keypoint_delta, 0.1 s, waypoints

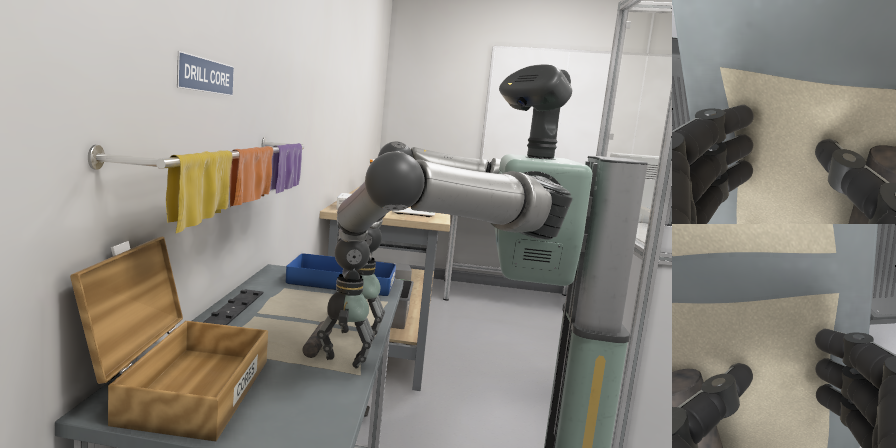R 92 507 1405, -1 100 1, 98 1 -21, 45, tips 0 -32 145, 23 31 147, 0 31 147, -23 31 147. L 57 514 1250, 1 100 0, -98 1 21, 45, tips 0 32 145, 23 -30 147, 0 -30 147, -23 -30 147. Base. Camera 534, 1 17 98, 100 -7 0

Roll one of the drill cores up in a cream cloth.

R500502499496499502504499500t500499500i500500500m500500500r500500500 L501503499494499503502500500t500500500i500500500m500500500r500500500 B499501500
